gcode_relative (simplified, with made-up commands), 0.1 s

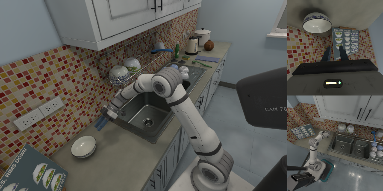R 612 256 1019, -2 87 -49, -99 5 14, 28. Base. Camera -4 398 1630, 63 -50 -59, -67 -74 -8

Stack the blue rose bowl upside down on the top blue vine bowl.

G91 G1 X-2.6 Y9.4 Z-11.4 A-2.3 B-5.2 C3.7 S27.9
